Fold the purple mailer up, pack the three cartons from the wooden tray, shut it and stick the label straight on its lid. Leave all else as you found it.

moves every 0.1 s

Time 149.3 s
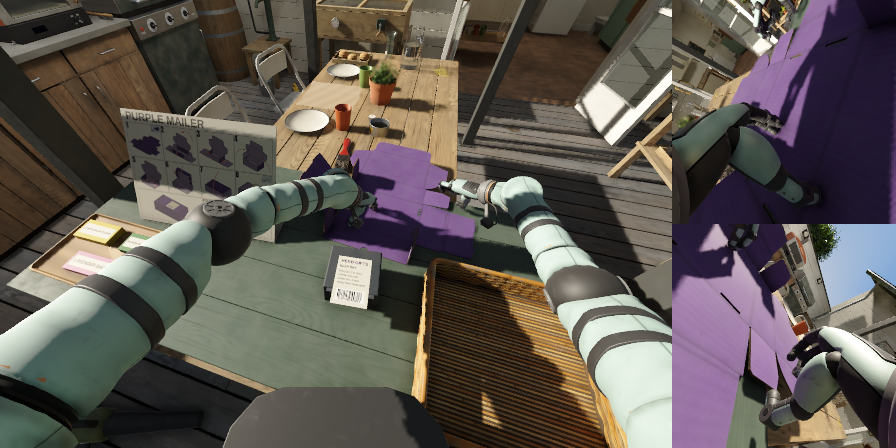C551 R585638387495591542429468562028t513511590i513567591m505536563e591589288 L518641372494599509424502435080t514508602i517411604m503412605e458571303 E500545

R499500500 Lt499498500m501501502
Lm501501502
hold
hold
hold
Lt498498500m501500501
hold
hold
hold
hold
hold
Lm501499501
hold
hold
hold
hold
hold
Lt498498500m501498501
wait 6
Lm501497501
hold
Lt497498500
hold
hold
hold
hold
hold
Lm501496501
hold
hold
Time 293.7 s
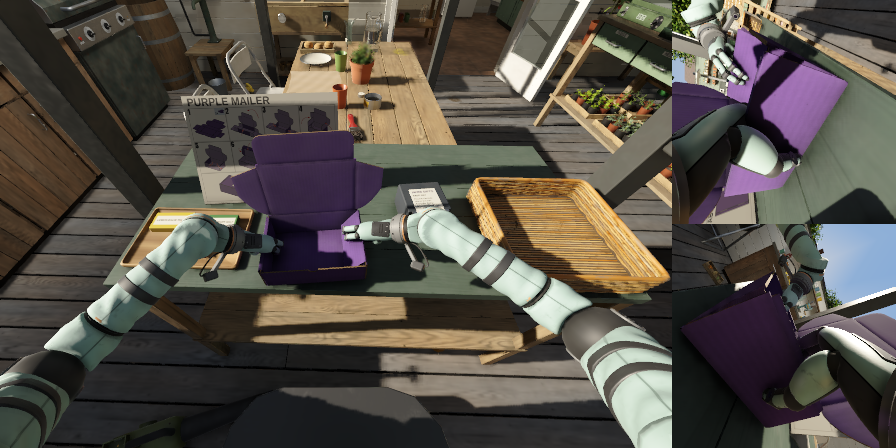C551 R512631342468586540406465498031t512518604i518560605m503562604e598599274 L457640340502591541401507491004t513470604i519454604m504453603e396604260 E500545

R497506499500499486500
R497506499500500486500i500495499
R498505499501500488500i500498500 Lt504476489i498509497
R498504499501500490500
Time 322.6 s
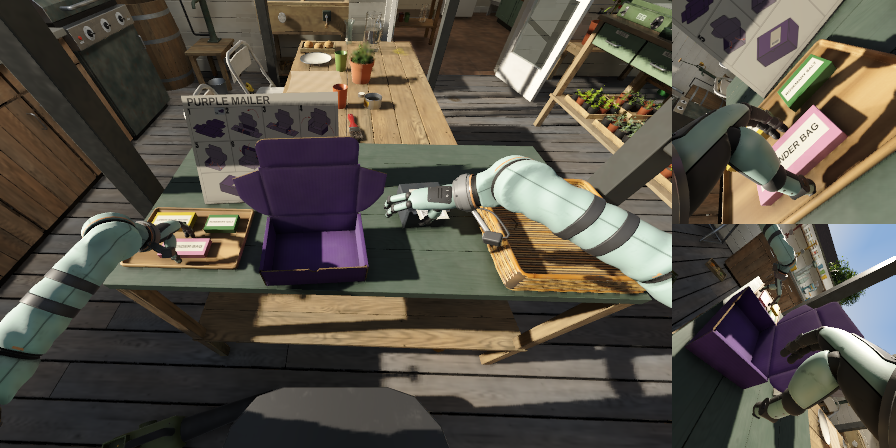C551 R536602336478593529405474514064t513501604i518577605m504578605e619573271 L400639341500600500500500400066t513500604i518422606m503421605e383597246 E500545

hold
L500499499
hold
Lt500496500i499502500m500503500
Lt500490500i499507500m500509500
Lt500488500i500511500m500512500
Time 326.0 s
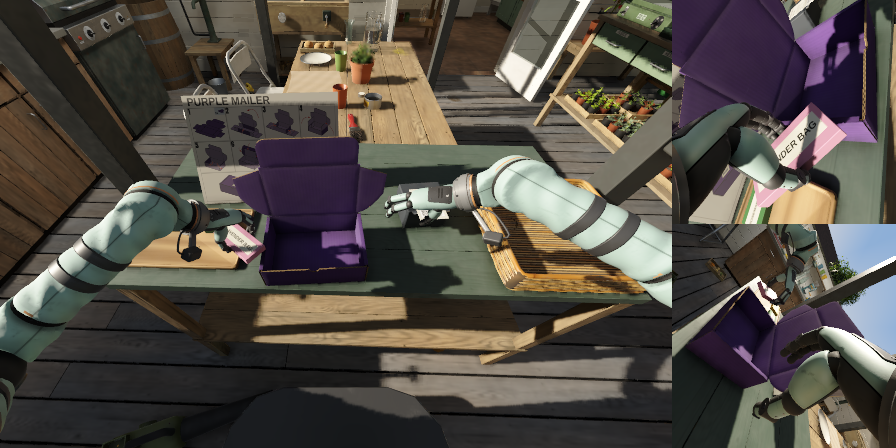C551 R536602336479593529405474514064t513501604i518577605m504578605e619573271 L445618332500600500436500423047t513490604i518431606m503431605e385592260 E500545

L540489501500518500500e519500529
L540490501500518500500
L540492502500519499500
L540494504500519499500
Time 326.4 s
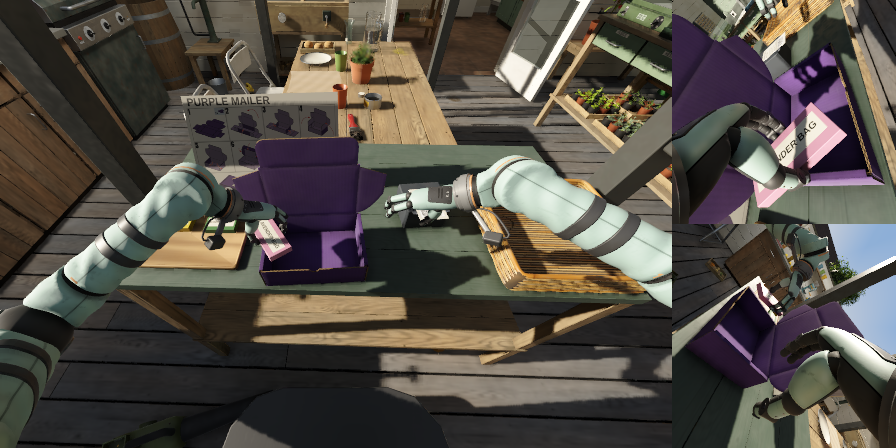C551 R536602336479593529405474514064t513501604i518577605m504578605e619573271 L464614334500600500415500447047t513490604i518431606m503431605e393592272 E500545

L540498505500518499500
L540501506500518500500e534503525
L540503508500518500500
L540505509500518499500
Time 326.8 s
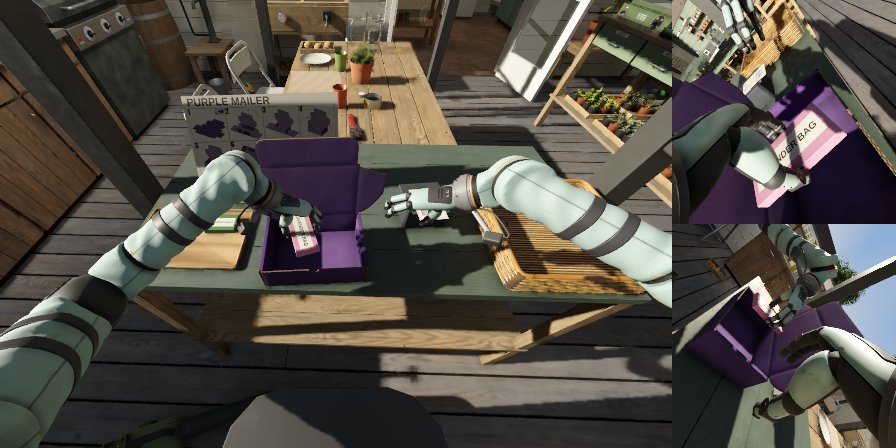C551 R536602336479593529405474514064t513501604i518577605m504578605e619573270 L480616337500600500405500470047t513490604i518431606m503431605e407592284 E500545

L539506508501519499500t501488499
L536505507501517500500
L522502504501510500500
L507499501
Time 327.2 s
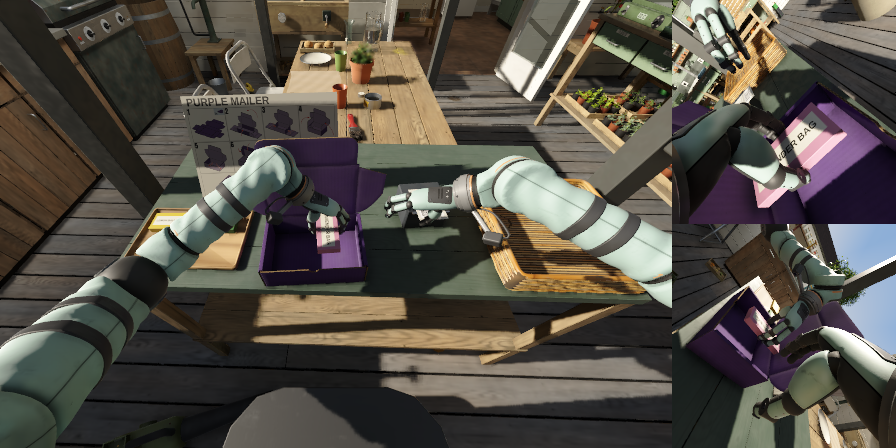C551 R536602335478593529405473514064t513501604i518577605m504578605e619573270 L494618340500600500400500493047t513490605i518431606m503431605e420591291 E500545

hold
hold
hold
L499499499
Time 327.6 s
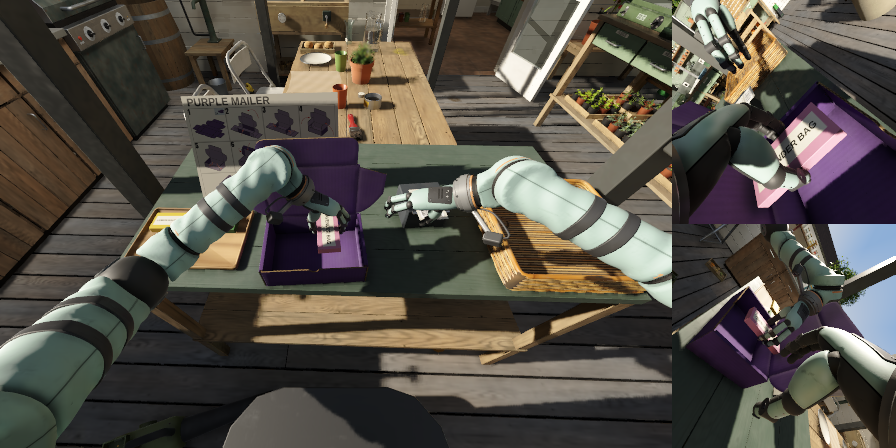C551 R536602336478593529405474514064t513501604i518577605m504578605e619573270 L495618340500600500400500493047t513490605i518431606m503431605e421591291 E500545

L499499499
L498499499
hold
hold
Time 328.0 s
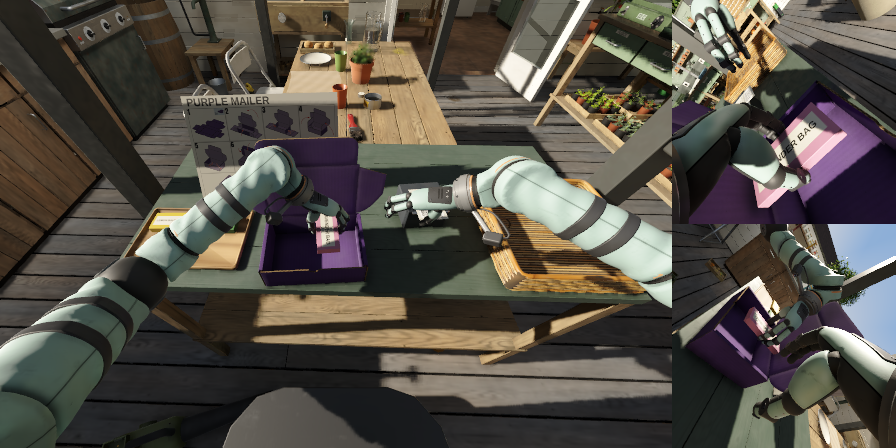C551 R536602336478593529405474514064t513501604i518577605m504578605e619573270 L494618340500600501400500493047t513490605i518431606m503431605e421591291 E500545

hold
L499512499
L499526499
L499530499
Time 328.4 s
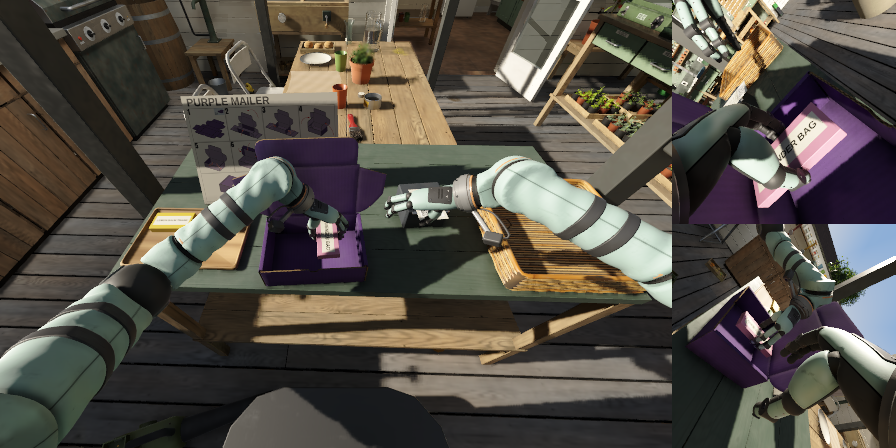C551 R536602336478593529405474514064t513501604i518577605m504578605e619573270 L494624340500600500400500493047t513490605i518431606m503431605e421594289 E500545

L499529499
L499526499500500500500
L499522499
L500517499
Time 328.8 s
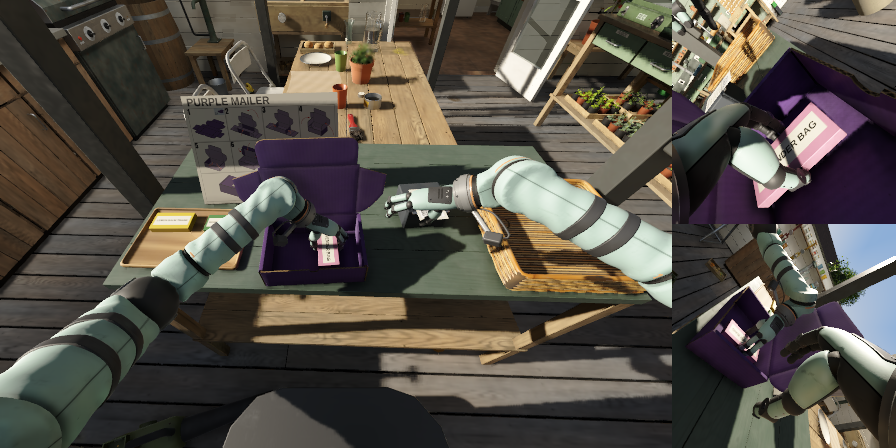C551 R536602336478593529405474514064t513501604i518577605m504578605e619573270 L494637340500600500400500493047t513490605i518431606m503431605e424598286 E500545

L500513499
L499506499
hold
hold
L500498499
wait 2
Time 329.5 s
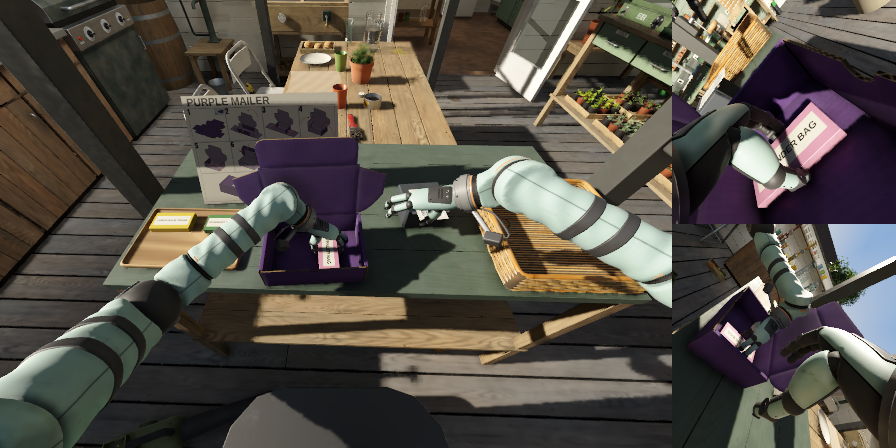C551 R536602336478593529405474514064t513501604i518577605m504578605e619573270 L494640340500600500400500493047t513490605i518431606m503431605e424600285 E500545

hold
L500498499
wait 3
Lt500494500i500503500m500502500
Lt501500500i500501500m500501500
Lt500501500i500499500m500499500
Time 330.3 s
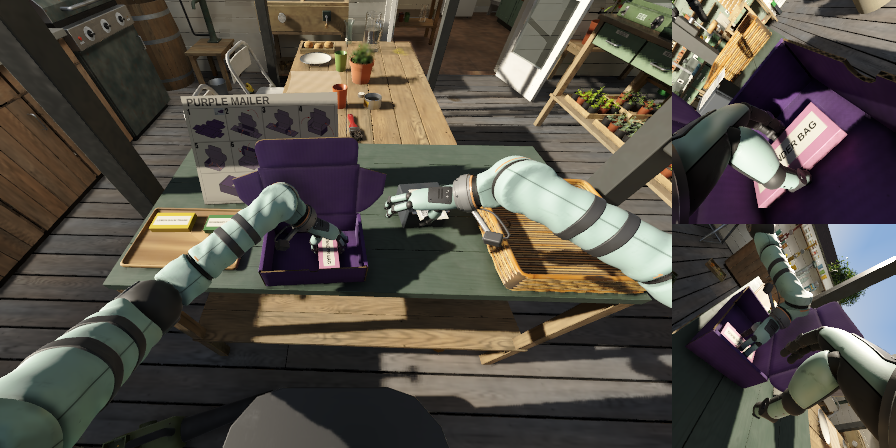C551 R536602336478593529405474514064t513501604i518577605m504578605e619573270 L494640340500600500400500493049t513492605i518430606m503430606e425600285 E500545

Lt500501500i500498500m500498500
Lt500501500i500497500m500497500
Lt500502500i500497500m500497500
Lt500508500i500492500m500492500
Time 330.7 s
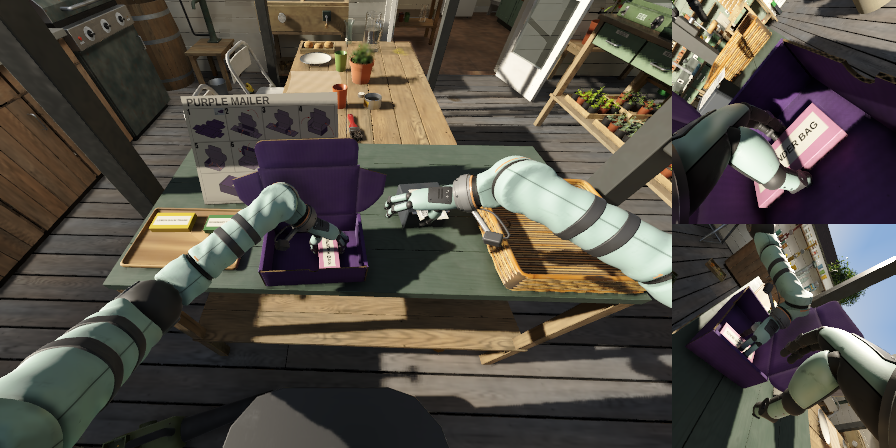C551 R536602336478593529405474514064t513501604i518577605m504578605e619573270 L494640340500600500400500493054t513493605i518427606m503427606e425600285 E500545

Lt500510500i500491500m500491500
hold
hold
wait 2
L499498499
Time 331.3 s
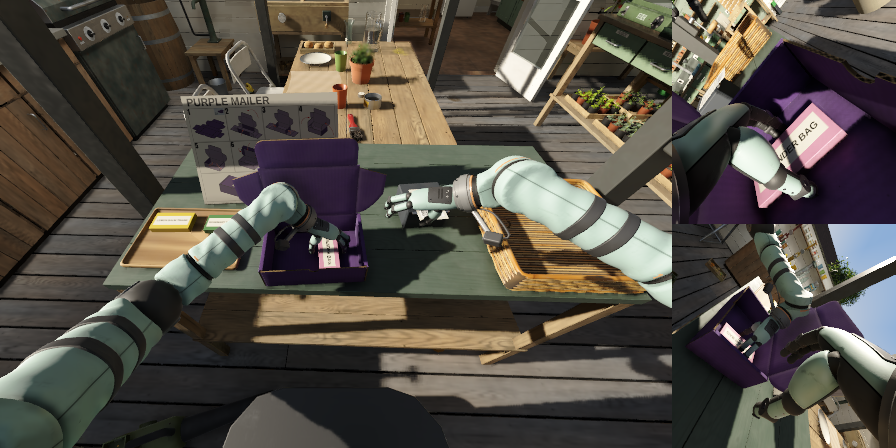C551 R536602336478593529405474514064t513501604i518577605m504578605e619573270 L494640340500600500400500493071t513503605i518419606m503419606e425600285 E500545

L499497499
hold
L500497499
L500488499e501499502
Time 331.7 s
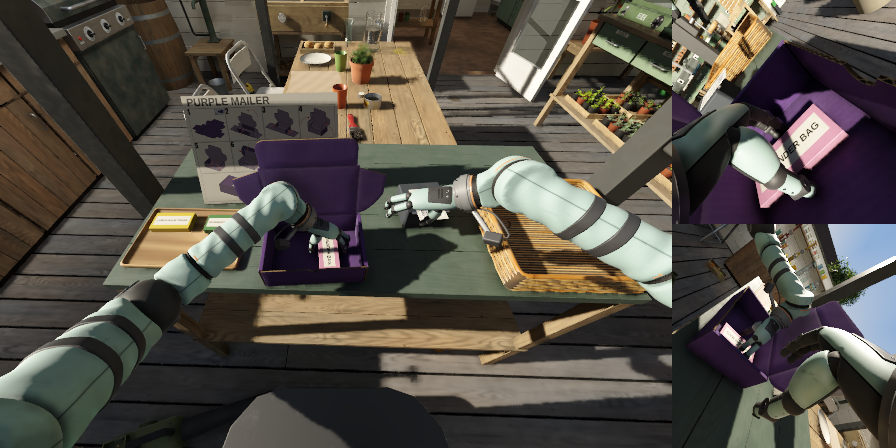C551 R536602336478593529405474514064t513501604i518577605m504578605e619573270 L494639340500600500400500493072t513503605i518419606m503419606e425600285 E500545

L499473498e497493505
L498461498e493487510
L497456499e492482512
L489461498500496500500e486485507
